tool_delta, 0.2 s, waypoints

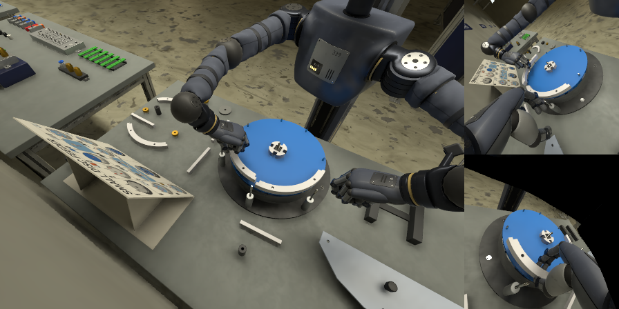R 8 520 413, 5 100 0, 99 -5 12, 14, tips 15 33 124, 23 62 125, 7 62 124, -10 43 56, -22 42 50. L 295 469 225, 0 100 0, 80 0 -60, 32, tips 15 -23 124, 24 -70 125, 6 -70 125, -10 -40 66, -22 -40 59. Base. Camera 641, 1 80 60, 100 -1 0

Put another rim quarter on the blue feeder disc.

R501500504500500500486t501521492i498488496m499488494r500499500l501500500 L500500500500500500501t500499500i500501500m500501499r500500500l500500500 B500500500
